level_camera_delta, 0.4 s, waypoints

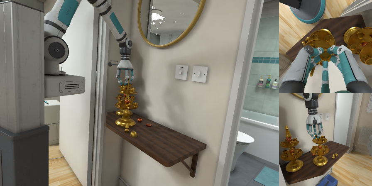R -88 117 1072, 5 100 -7, 77 1 63, 27, tips 0 -22 147, 20 -7 146, 12 18 146, -13 17 147, -19 -7 146. Base. Camera 384, 1 16 99, 100 -9 0

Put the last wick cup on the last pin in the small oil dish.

R502500500500500500486t500511495i489505494m493488493r508489493l511504494 B500500500
